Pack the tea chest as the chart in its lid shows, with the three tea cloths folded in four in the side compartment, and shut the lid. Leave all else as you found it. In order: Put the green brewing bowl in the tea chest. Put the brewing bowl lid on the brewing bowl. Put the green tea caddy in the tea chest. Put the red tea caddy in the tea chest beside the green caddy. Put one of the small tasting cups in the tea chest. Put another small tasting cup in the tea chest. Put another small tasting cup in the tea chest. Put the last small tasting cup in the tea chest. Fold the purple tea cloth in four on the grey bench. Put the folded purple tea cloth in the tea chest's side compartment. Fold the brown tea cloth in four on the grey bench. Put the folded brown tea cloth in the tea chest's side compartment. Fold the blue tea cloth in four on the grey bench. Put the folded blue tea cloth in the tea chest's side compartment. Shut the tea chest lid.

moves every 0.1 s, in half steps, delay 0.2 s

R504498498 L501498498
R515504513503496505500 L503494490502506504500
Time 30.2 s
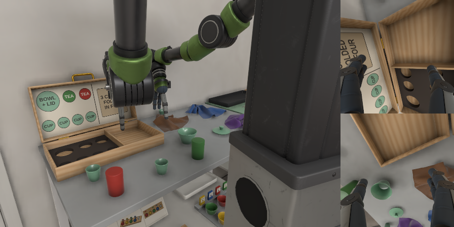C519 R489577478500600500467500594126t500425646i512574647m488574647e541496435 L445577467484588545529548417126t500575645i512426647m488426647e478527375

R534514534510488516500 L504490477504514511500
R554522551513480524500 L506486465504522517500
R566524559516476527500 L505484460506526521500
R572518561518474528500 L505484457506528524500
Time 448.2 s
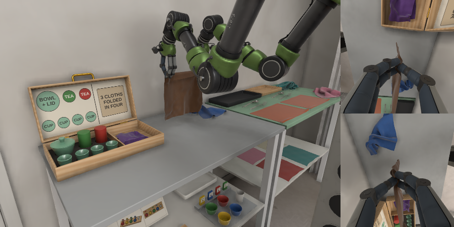C519 R540540532500600500559500420000t500493645i512504647m488505647e608530472 L497540498500600500437500577000t500509646i512497645m488496648e538530417

hold
hold
hold
hold
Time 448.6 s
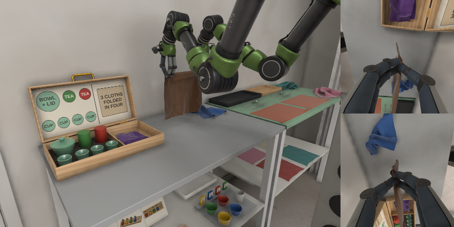C519 R540540532500600500559500420000t500493645i512504647m488505647e608530472 L497540498500600500437500577000t500509646i512497645m488496648e538530417

hold
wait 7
R491508511 L489508510
R482518521 L479518522
R472526532498500499500 L470526533
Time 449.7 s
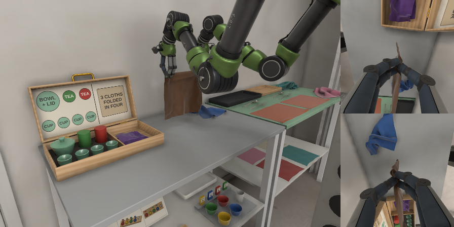C519 R540540532500600500559500420000t500493645i512504647m488505647e608530472 L497540498500600500437500577000t500509646i512497645m488496648e538530417

R467528536 L467528536
R466530538 L467530536
R468528534 L470530533
R479534522 L479534522
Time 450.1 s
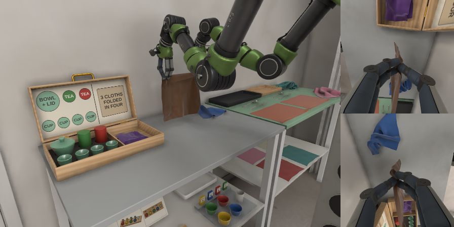C519 R536544537500600500559499420000t500493645i512504647m488505647e606528474 L493544503500600500437500577000t500509646i512497645m488496648e536528419

R490538508 L490538508
R506542490 L505540492
R517542478 L517542478
R525542468 L525542468
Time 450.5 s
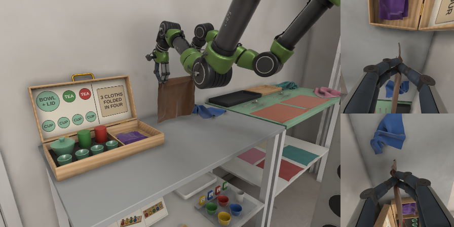C519 R531549541501600499559499419000t500493645i512504647m488505647e604527477 L489549507500600500437500577000t500509646i512497645m488496648e535527421

R529540466 L527540465
R531538463 L529538462
R531536463 L529536462
R532536461 L530536460
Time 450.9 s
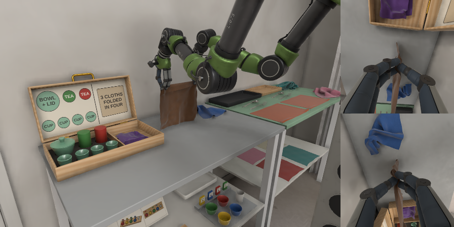C519 R534556537500600500559500420000t500493645i512504647m488505647e608530472 L492556504500600500436500577000t500509646i512497645m488496648e538530416

R532534461 L532536461
R532534461 L533534459
R532534461 L532534461
R532534461 L530534460
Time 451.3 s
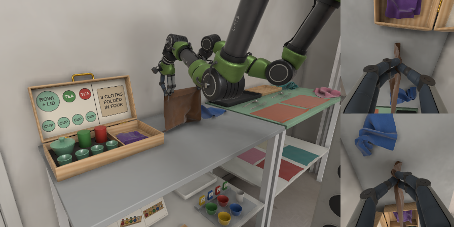C519 R540563531500600500559500420000t500493645i512504647m488505647e616535465 L497563497500600500437500577000t500509646i512497645m488496648e542535407

R530534460 L530534460
R530534460 L530534460
R532536461 L530536460
R532536461 L529536462
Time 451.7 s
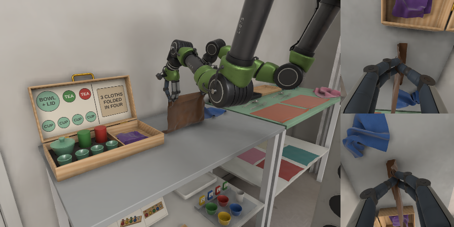C519 R544568526500600500559500420000t500493645i512504647m488505647e621537461 L502568492500600500437500577000t500509646i512497645m488496648e545537401

R532538461 L530536460
R531536463 L530536460
R531536463 L531536463500498500500
R531536463 L531538463
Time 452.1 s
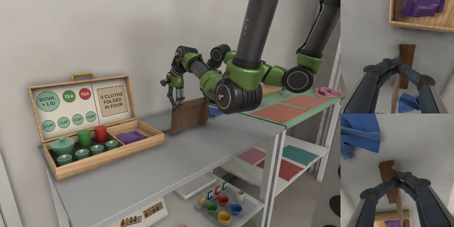C519 R549574519500600500559500420000t500493645i512504647m488505647e627539456 L506574486500600500437500577000t500509646i512498645m488496648e549539394

R532538461 L531538463
R529536462 L529536462
R530536460 L530536460
R532536461 L530536460
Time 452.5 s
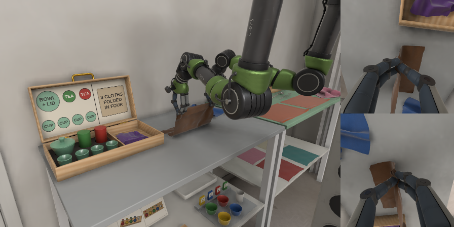C519 R554580514500600500559500420000t500493645i512504647m488505647e634540451 L511580480500600500436500577000t500509646i512498645m488496648e552540386

R532536461 L530536460
R531536463 L531536463
R531536463 L530536460
R531536463 L529536462
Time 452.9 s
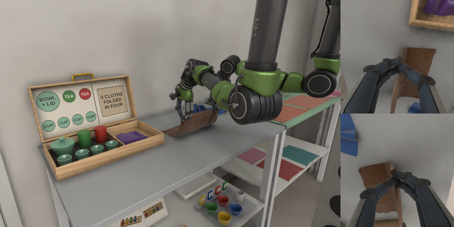C519 R559587507500600500559500420000t500493645i512504647m488505647e642541445 L516587473500600500436500577000t500509646i512498645m488496648e556541377

R531536463 L529536462
R532536461 L532536461
R532534461 L532534461
R533534459 L531532458
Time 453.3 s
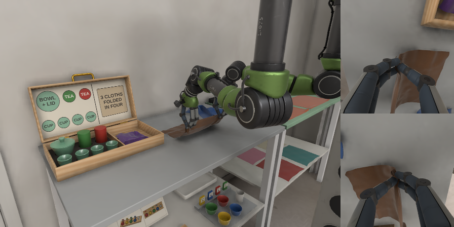C519 R564593501500600500559500420000t500493645i512504647m488505647e648541441 L521593467500600500436500577000t500509646i512498645m488496648e558541370

R529534462 L529532462
R523538472 L522530474
R511544486 L510530488
R497540505 L493530507
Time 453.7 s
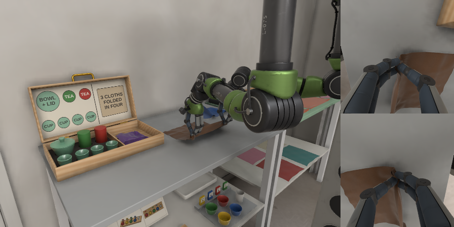C519 R568597496500600500559500420000t500493645i512504647m488505647e653540439 L525597462500600500436500577000t500509646i512498645m488496648e559540365

R484534521 L482530521
R475526532 L472530532
R474520533 L470528535
R482512524 L478520526
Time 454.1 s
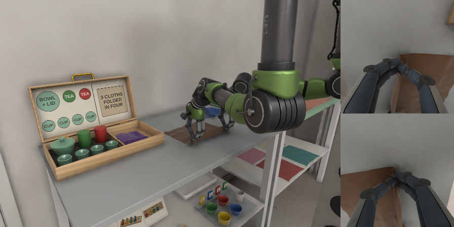C519 R568604496500600500559499420000t500493645i512504647m488505647e652540440 L525603462500600500436500577000t500509646i512498645m488496648e559540367

hold
hold
hold
hold
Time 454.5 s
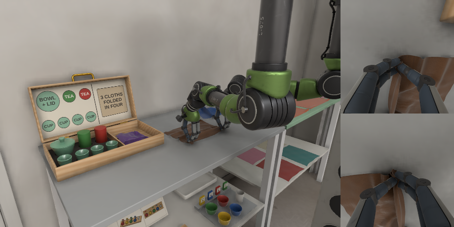C519 R565607500500600499559499420000t500493645i512504647m488505647e648541441 L522606467500600500436500577000t500509646i512498645m488496648e558541371

R506492490 L508492488
R514486483502500501500 L516484479
R520482472 L524482470500502500500
R526482467 L527484465
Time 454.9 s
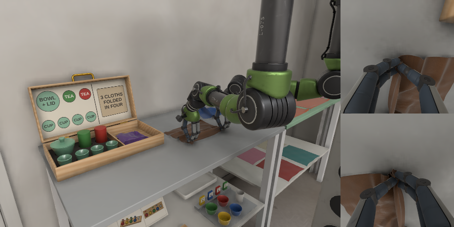C519 R565606499500600500559500420000t500493645i512504647m488505647e649541441 L522606466500600500436500577000t500509646i512498645m488496648e558541370

R528488463 L529490462
R528494463 L529494462
R527498465 L529500462
R526502467 L527502465
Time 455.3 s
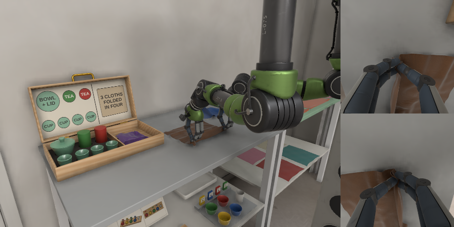C519 R568604495500600500559500420000t500493645i512504647m488505647e654540438 L526604461500600500437500577000t500509646i512498645m488496648e559540365

R520500477 L522502474
hold
R506500494
hold
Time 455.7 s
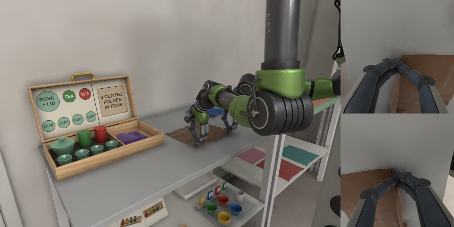C519 R572604490500600500559500420000t500493645i512504647m488505647e659539436 L530604456500600500437500577000t500509646i512498645m488496648e560539358

hold
hold
Rt500520489i500485492m500485492 Lt500479488i500512493m500517490
Rt500505495i500499497m500499497 Lt500493495i500499498m500502496
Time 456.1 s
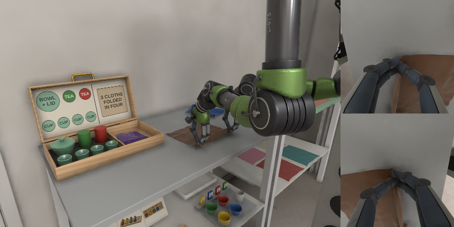C519 R573604489500600500559500420000t500493645i512504647m488505647e660539436 L530604455500600500437500577000t500509646i512498645m488496648e560539358

Rt500488500i500515500m500514500 Lt500510499i500484501m500486499
Rt500482500i500518500m500518500 Lt500517500i500480501m500483499
Rt500480502i500521501m500521501 Lt500520501i500478501m500479500
Rt500488501i500513501m500512501 Lt500512501i500487501m500487500
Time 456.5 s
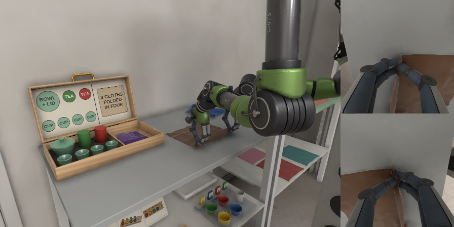C519 R573604489500600500559500420011t500485645i512513646m488513646e660539436 L530604455500600500437500577010t500515644i512487646m488488646e560539358

Rt500496500i500506500m500505500 Lt500504501i500495501m500494501
Ri500501500
Rt500501500 Lt500499500
hold
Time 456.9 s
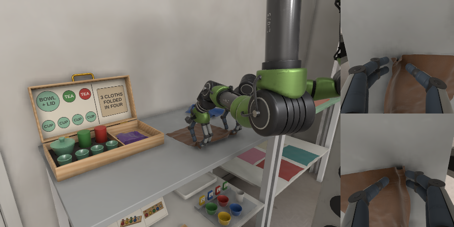C519 R573604489500600500559500420034t500474645i512525647m488525647e660539436 L530604455500600500437500577034t500527645i512475647m488475646e560539358

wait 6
R498480503 L496480502
R492462509 L488464507
R484452518498498499500 L479454518
R477458528 L472458525498500499500
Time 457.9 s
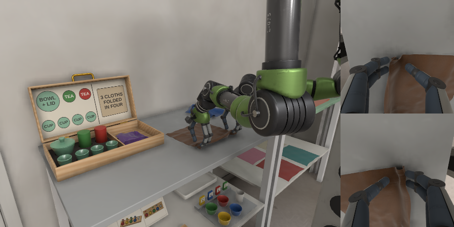C519 R573604489500600500559500420033t500474645i512525647m488525647e660539436 L530603455500600500437500577033t500526645i512475647m488475647e560539358

R469468537497498498500 L466470535
R465480544 L460480541497500498500
R460486548497498498500 L458486544
R464490546 L459490542
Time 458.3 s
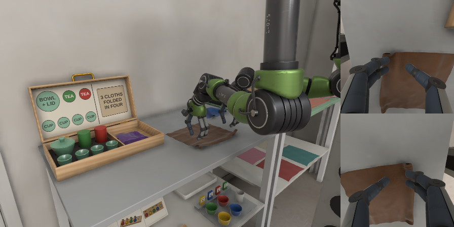C519 R570597493500600499560499420033t500474645i512525647m488525647e655540438 L526597459500600500437501577033t500526645i512475647m488475647e560540362

R474494533 L472492529498500499500
R486496517 L485496516
hold
hold
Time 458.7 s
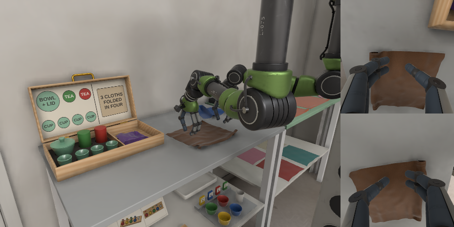C519 R564595501502600498561497421033t500474645i512525647m488525647e647541442 L520595466502600498437502577033t500526645i512475647m488475647e558541371

hold
hold
R499510502500498500500 L502510501500498500500
R498522503 L502522501
